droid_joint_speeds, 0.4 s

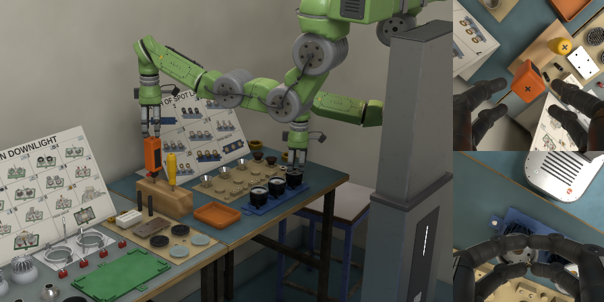R joints -24 -47 66 79 139 121 43, 331 -83 78, 0 0 -100, -50 87 0, 0, tips 18 -7 130, 18 6 130, -18 10 132, -18 -10 131. L joints 10 28 51 30 55 -141 -1, 626 293 257, 0 0 -100, -71 71 0, 52, tips 18 34 147, 18 -34 147, -18 -34 146, -18 34 147. Torso joints 800. Base. Camera -807 1560 995, 61 -69 -39, -75 -66 0

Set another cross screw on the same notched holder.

[0.00, 0.01, -0.02, -0.01, 0.01, -0.02, 0.01, 1.00, 0.000, 0.000, 0.000, 0.000, 0.000, 0.000, 0.000, 0.000, 0.000, 0.000, 0.000, 0.000, 0.00, 0.00, 0.00, 0.00, 0.00, 0.00, 0.00, 0.59, 0.000, 0.000, 0.000, 0.000, 0.000, 0.000, 0.000, 0.000, 0.000, 0.000, 0.000, 0.000, 0.000, 0.000, 0.000, 0.000]
